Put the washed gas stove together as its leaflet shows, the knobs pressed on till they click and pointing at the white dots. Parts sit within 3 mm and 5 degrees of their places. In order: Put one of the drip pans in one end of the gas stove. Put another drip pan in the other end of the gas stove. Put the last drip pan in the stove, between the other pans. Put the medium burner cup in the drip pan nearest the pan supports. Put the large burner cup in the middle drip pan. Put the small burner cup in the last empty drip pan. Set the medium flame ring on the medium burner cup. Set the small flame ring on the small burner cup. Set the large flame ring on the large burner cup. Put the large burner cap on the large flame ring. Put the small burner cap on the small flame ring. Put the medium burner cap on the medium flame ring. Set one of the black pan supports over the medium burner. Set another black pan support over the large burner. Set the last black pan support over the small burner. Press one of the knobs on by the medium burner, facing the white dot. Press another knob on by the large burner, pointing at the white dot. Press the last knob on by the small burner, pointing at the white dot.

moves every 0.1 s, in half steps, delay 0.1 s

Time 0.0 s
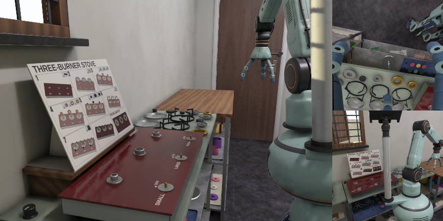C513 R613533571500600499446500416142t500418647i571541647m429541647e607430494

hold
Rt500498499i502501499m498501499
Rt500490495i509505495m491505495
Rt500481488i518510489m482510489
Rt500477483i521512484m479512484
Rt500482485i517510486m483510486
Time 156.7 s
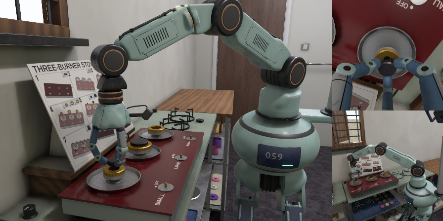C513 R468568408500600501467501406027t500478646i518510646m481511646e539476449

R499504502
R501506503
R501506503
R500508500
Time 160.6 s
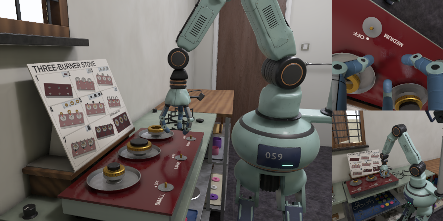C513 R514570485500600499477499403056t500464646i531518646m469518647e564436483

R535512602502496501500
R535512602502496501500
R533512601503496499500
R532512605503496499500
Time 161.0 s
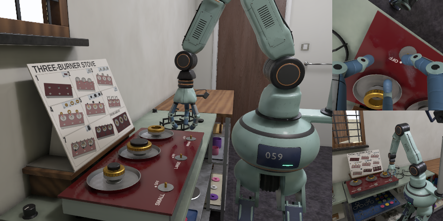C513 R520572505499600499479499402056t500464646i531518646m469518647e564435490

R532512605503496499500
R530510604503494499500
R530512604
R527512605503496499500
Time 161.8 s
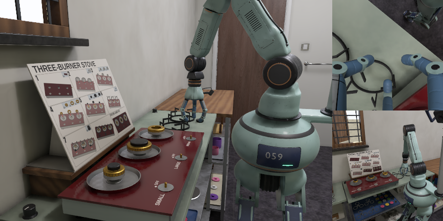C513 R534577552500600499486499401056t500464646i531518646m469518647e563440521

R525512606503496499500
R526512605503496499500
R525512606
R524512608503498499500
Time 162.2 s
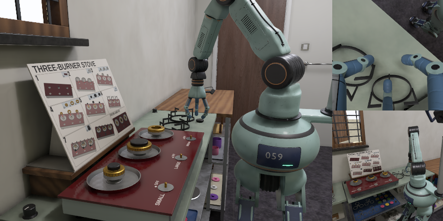C513 R539579572500600499489499401056t500464646i531518646m469518647e565443533

R524512608503496499500
R523512606
R524514604
R524516604501498498500
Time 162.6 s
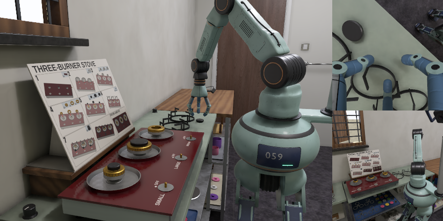C513 R545582598500600499491499400056t500464646i531518646m469518647e569453551

R519520589
R513526570502498501500
R508528540
R504526512
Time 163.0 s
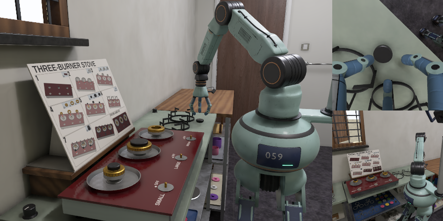C513 R549587616500600499493499400056t500464646i531518646m469518647e571462561

R500514500
R498506499
hold
R500500500
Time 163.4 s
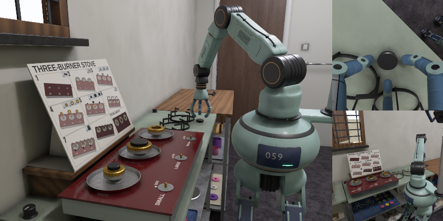C513 R549590616500600500493500400056t500464646i531518646m469518647e570463562

R500500500
R500508500
R500518500
R500524500
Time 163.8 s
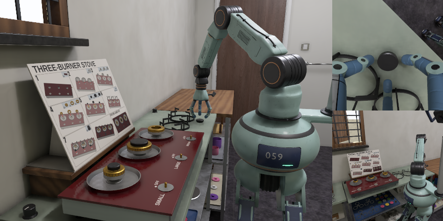C513 R549592616500600500493500400056t500464646i531518646m469518647e570464562

R500526500t500504500i496498500m504497500
R500522500
R500514500t500504500i496498500m504498500
Rt500504500i496498500m504498500
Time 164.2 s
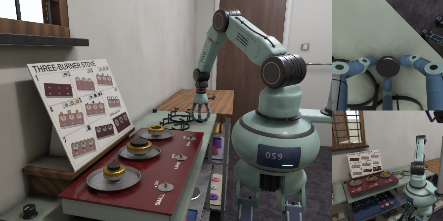C513 R549596616500600500493500400049t500468646i528517646m472516647e569467564

Rt500504500i496498500m504498500
R500500500t500504500i496498500m504498500
Rt500504500i496497500m501500500
Rt500502500i497498499m504498499
Rt500506498i491494496m510494496
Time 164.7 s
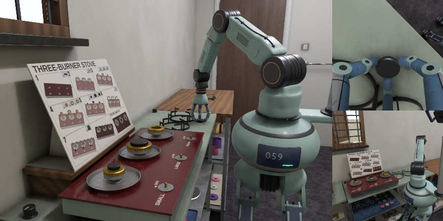C513 R549597616500600500493500400042t500472647i525515647m475515647e569467564

R500498500t500511496i485491493m516490493
R500484500t500513495i484491493m517490492
R498468495
R489450479
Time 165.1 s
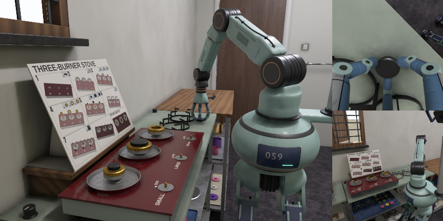C513 R549593616500600500493500400039t500472646i524513646m476514646e570465563

R478440457
R465444435m515490493
R457456417
R454470409
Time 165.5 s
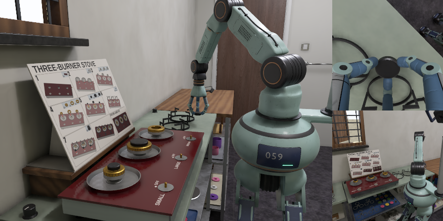C513 R543583605500600500493500400039t500472646i524513646m476514646e568456554

R452478408
R452482408
R451482406
R452482404
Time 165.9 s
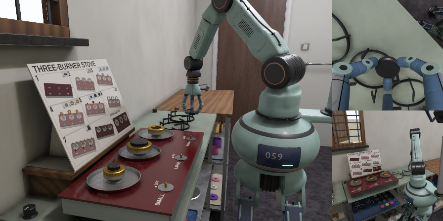C513 R533578585500600501493501400039t500472646i524514646m476514646e564448540

R452484404
R453484406
R451484406
R451484406
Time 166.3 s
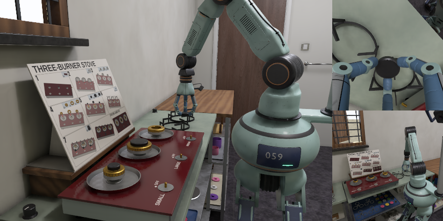C513 R522574561500600501493501400039t500472646i524514646m476514646e559443522

R453484406
R452484408
R451484406
R451482406
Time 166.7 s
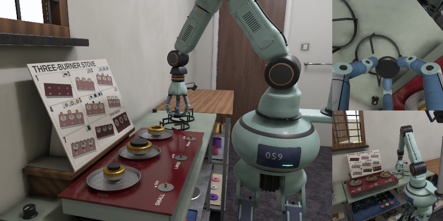C513 R511570541500600501493501400039t500472646i524514646m476514646e557440509

R451482406
R453484406
R451484406
R451486406
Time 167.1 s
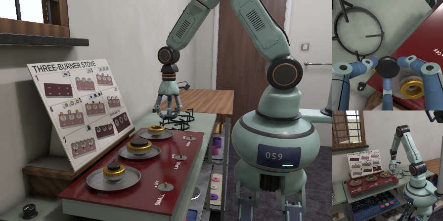C513 R501567520501600501493501400039t500472646i524514646m476514646e556440498

R452488410497500501500
R459492419
R467498436
R480510464
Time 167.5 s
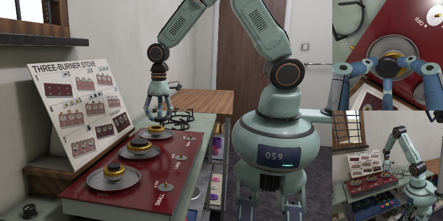C513 R493565504500600501493501400039t500472646i524514646m476514646e555441491

R492520488
R499516497
hold
hold
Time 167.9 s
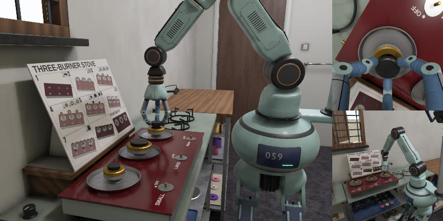C513 R491568500500600500493500400039t500472646i524514646m476514646e552443489

hold
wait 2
R500502500502500501500
R498506499504500501500t500513495i485493494m514489494
R498510499504500500500
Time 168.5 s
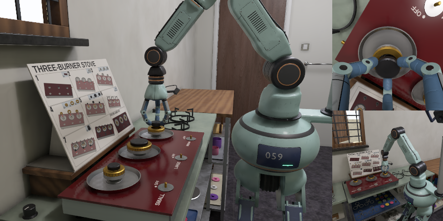C513 R491568500500600501493501400039t500472646i524514646m476514646e552444489

R500510500
R500508500
R500506500i486491494m516490493
Rt500506498i493495498m508495497
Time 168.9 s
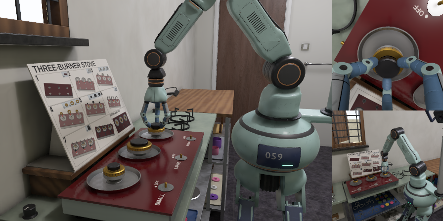C513 R491570500500600502493502400039t500473646i523515646m475513646e550445489

Rt500501500i500499500m501500500
Rt500498500i502501500m498501500
Rt500496500i503502500m496502500
Rt500493500i506504500m494503500
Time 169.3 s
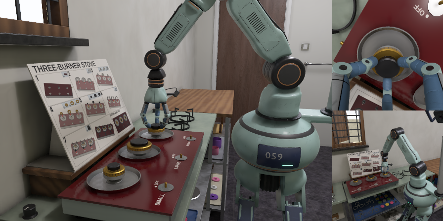C513 R491571500500600502493502400043t500471647i525515646m473514647e550445489

Ri506503500m495503500
Rm497503500
hold
Rm500501500
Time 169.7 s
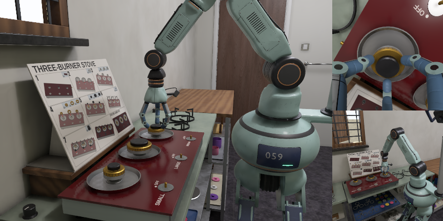C513 R491571500500600502493502400055t500464647i530518646m469517647e550445489

hold
hold
R501486503
R503472510
R510472534
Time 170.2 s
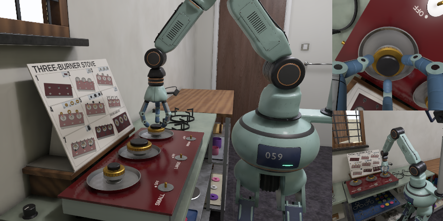C513 R491568501500600502493502400056t500464647i531518646m468518647e552443489

R516480562500502500500t500494500i505503500m495503500
R521492588t500482500i516508500m485509500
R525500600500502500500t500471500i525514500m475514500
R527506605500504500500t500464500i532518500m469518500
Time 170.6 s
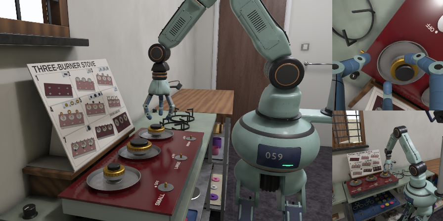C513 R495565516500600502492502400076t500453647i539523647m460523647e554441494

R527510605500504500500t500466497i533519496m467519495
R527512605500504500500t500477496
R526510605501506498500t500487496
R527510607503506499500t500494498
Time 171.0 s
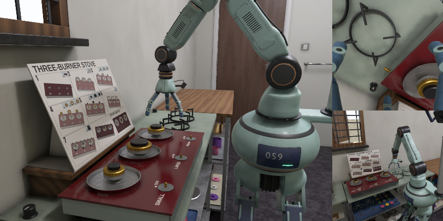C513 R501567538500600501488500401142t500415644i574543644m426543644e554442506

R527512605502504501500t500496498
R528510603502504501500t500498499
R527510605500506500500t500501500
R526512605500506500500
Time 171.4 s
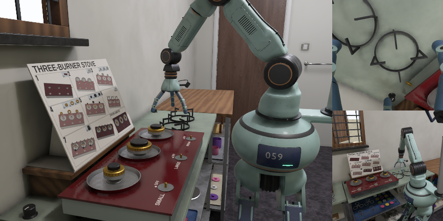C513 R507570564500600500484500401142t500410642i576544643m423544643e554446523

R526512605503506499500
R527510605503504499500
R528510603500504500500
R527510605500506500500
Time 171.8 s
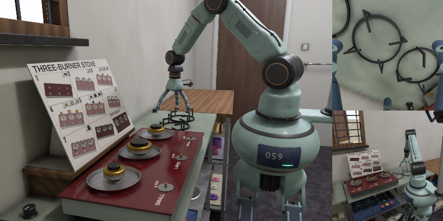C513 R512572584500600500481500402142t500411643i576544643m423544643e555451534

R527510605
R526510603502504501500
R527512605502504501500
R528512603502504501500
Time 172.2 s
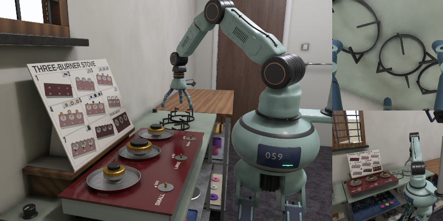C513 R518574610500600499478499403142t500411643i576544643m423544643e558461551

R526512603503504499500
R523510590
R518510574502502501500
R511516543
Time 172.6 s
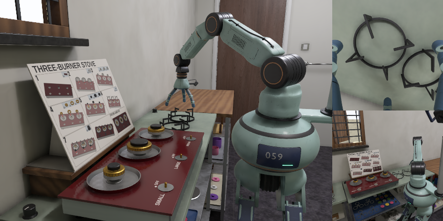C513 R523577630500600500475500403142t500411643i576544643m423544643e561473563

R504520517
R500514504
hold
hold
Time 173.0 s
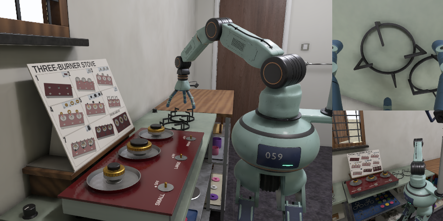C513 R524580632500600500475500403142t500411643i576544643m423544643e561476565

hold
R500514500
R500532500
R500550500
R500560500
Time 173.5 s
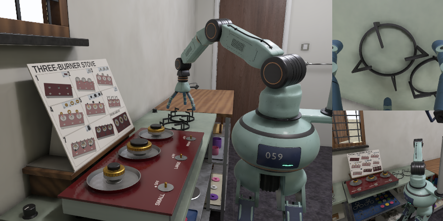C513 R524584632500600500475500403142t500411643i576544643m423544643e560479566

R500562500
R498552499500500500500t500506503i495497503m503498502
R498538499
R500522500
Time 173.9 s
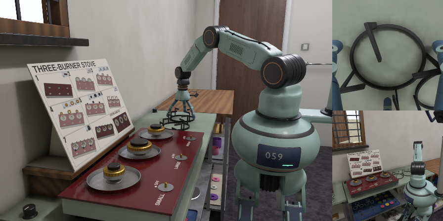C513 R524597632500600500475500403142t500414644i575543644m424543643e559486569

R500512500i496498501m503499502
Rt500501501i497498501m503499502
Rt500502501i501500500m503499502
Rt500504501i502501500m504498502
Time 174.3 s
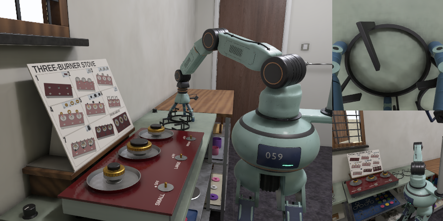C513 R524599632500600500475500403142t500417646i573542645m428542646e559487569

Rt500505500m504497501
Rt500499500m504497501
Rt500504502i493496503m504497502
Rt500512504i483490506m513492505
R502500501t500520505i474485507m524486507
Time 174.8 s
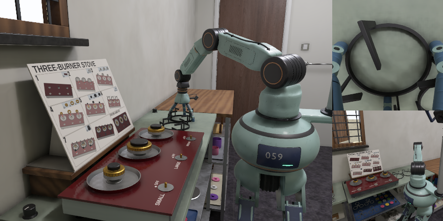C513 R524598632500600500475500403142t500418647i573542646m429541646e559487569

R500486500t500522505i473485507m527485507
R500466496
R496438483
R492418467
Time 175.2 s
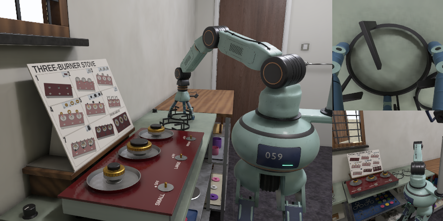C513 R523591631500600500475500403142t500421647i571541646m430540647e559481567

R484424442
R479438421
R475456406
R474470402
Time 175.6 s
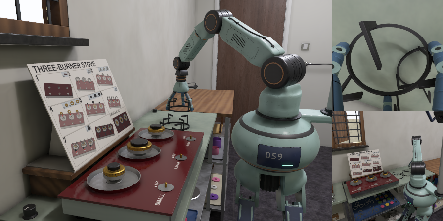C513 R520579617500600501475501403142t500421647i571541646m430540647e559468558

R474480397
R473482395
R473484395
R473486395
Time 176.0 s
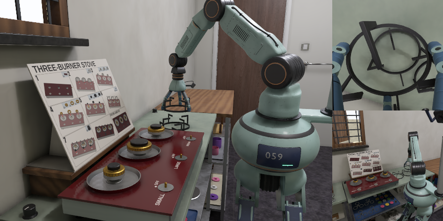C513 R514574592500600501475501403142t500421647i571541646m430540647e555454540

R473486395
R472486397
R472486397
R472486397
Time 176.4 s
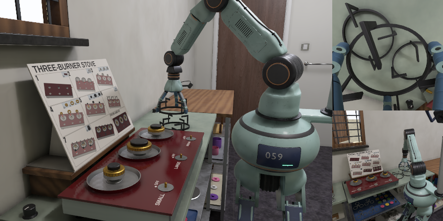C513 R508571569500600501475501403142t500421647i571541646m430540647e554448526

R474486397
R474486395
R473486395t499519504i473485507m527487506
R472486397497500501500
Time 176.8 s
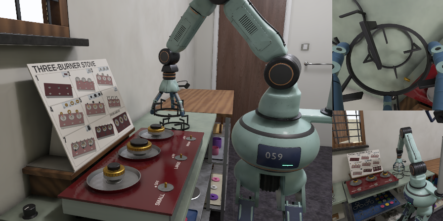C513 R502569546500600501475501403142t500421647i571541646m430540647e554444512

R474486397
R473486395
R472488397
R472492397
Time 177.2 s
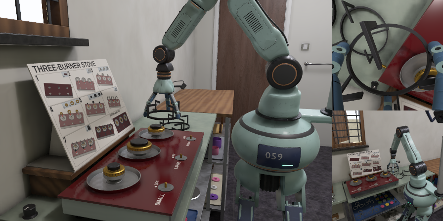C513 R497566523500600501475501403142t500421647i572541646m431540647e554442500

R474502397
R475514404t499519504i472486507m526486506
R481532428
R487544452
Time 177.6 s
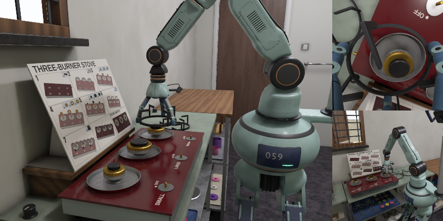C513 R492569504500600501475501403142t500421647i571541646m430540647e551444491

R492542477
R498530495
R502514501
hold
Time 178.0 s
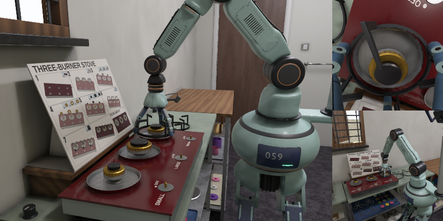C513 R491576501500600500475500403142t500421647i571541646m430540647e547447490

hold
hold
R499500502
R499502502
R499504502
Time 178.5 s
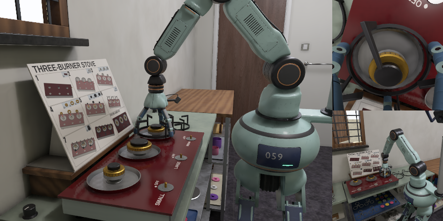C513 R491577501500600500475500403142t500421647i571541646m430540647e547448490

R499506502
R500508500
R500508500
R500508500
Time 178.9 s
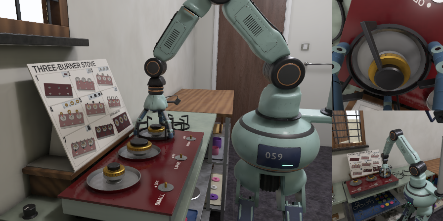C513 R491579501500600500475500403142t500421647i571541646m430540647e546449490

R500508500t499519504i471486507m527487506
R500508500t499519504
R500506500t499519504
R500504500t499509502i486493504m513493504
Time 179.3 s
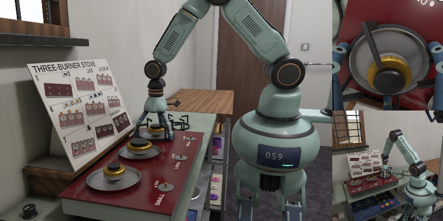C513 R491580501500600500475500403142t500421647i571542646m430540647e544450490

Rt500499500i500499500m500500501
Rt500498500i502501499m498501499
Rt500496499i504502498m497502498
Rt500492496i506503496m495503496
Rt500491495i505503496m494503496
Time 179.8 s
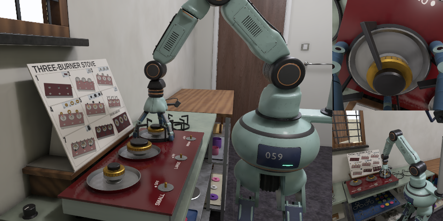C513 R491581501500600500475500403142t500416646i575543644m427542645e544450490

Rt500494496i502501498m496502497
Rt500498499m498501499
hold
hold
hold
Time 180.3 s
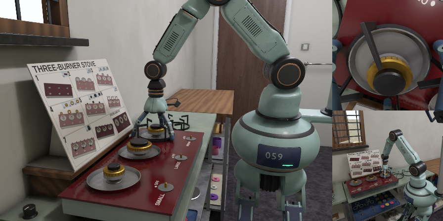C513 R491581501500600500475500403142t500410643i577545642m423545643e544450490

hold
R500484500
R501464503
R504444517
R510432534
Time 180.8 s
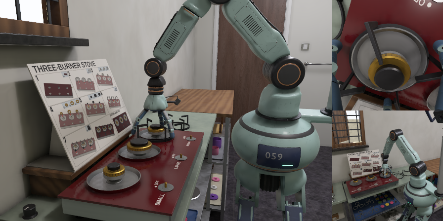C513 R491575502500600500475500403142t500411643i577545642m423545643e549446491

R517442560
R523462584
R524484598
R526498605
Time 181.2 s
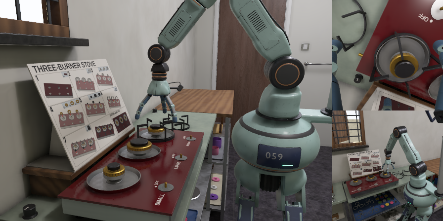C513 R495564516499600500475500403142t500411643i577545642m423545643e555441498

R527508605
R526512603
R528516603
R528516603
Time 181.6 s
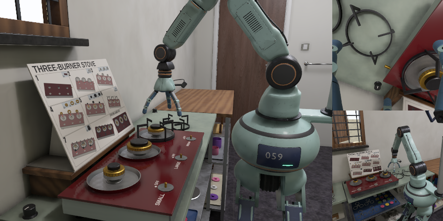C513 R500566539500600499475499403142t500411643i577545642m423545643e554443510

R527514605
R527514605
R526516605
R526516605
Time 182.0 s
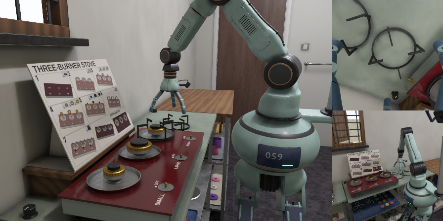C513 R506569562500600499475499403142t500411643i577545642m423545643e554447524

R526516603
R526520598
R522524586
R519528567
